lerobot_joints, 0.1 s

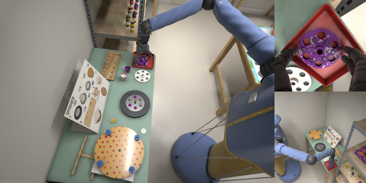R joints 101 41 -126 82 -63 11 -107, 865 -409 32, 0 -1 -100, -52 -86 1, 133, tips 0 -79 177, 15 76 178, -15 76 178. Torso joints 705. Base. Camera 599 550 1114, 14 -50 -85, -93 -37 6
{"j1.pos": 101.2, "j2.pos": 40.9, "j3.pos": -125.7, "j4.pos": 82.1, "j5.pos": -63.2, "j6.pos": 11.0, "j7.pos": -107.5, "grip.pos": 87, "thumb_x.pos": 0.0, "thumb_y.pos": -79.2, "thumb_z.pos": 176.7, "index_x.pos": 15.2, "index_y.pos": 76.0, "index_z.pos": 178.2, "middle_x.pos": -15.2, "middle_y.pos": 76.4, "middle_z.pos": 178.2, "t1.pos": 704.8, "forward.pos": 0.0, "left.pos": 0.0, "turn_left.pos": 0.0}

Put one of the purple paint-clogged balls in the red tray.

{"j1.pos": 102.7, "j2.pos": 41.2, "j3.pos": -124.9, "j4.pos": 83.6, "j5.pos": -64.6, "j6.pos": 11.7, "j7.pos": -107.2, "grip.pos": 71, "thumb_x.pos": 0.0, "thumb_y.pos": -66.1, "thumb_z.pos": 176.7, "index_x.pos": 15.2, "index_y.pos": 64.5, "index_z.pos": 178.2, "middle_x.pos": -15.2, "middle_y.pos": 64.7, "middle_z.pos": 178.2, "t1.pos": 704.9, "forward.pos": 0.0, "left.pos": 0.0, "turn_left.pos": 0.0}
